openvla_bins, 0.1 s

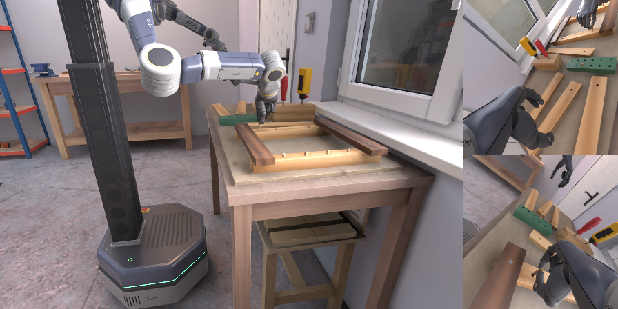R 103 -110 875, 3 89 45, 2 -45 89, 0, tips 18 35 106, 20 53 108, 7 45 63, -10 43 56, -22 42 51. L -5 -395 1273, 2 92 39, -90 -16 42, 60, tips 15 -9 125, 23 -84 126, 6 -84 125, -10 -40 66, -22 -39 59. Base. Camera 1065, -2 -92 -39

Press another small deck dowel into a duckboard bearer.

128 128 128 128 128 128 0 128 128 128 128 128 128 128 128 128 128 128 128 128 128 128 128 128 128 128 128 128 162 128 128 128 128 128 128 128 128 128 128 128 128 128 128 128 128 128 128
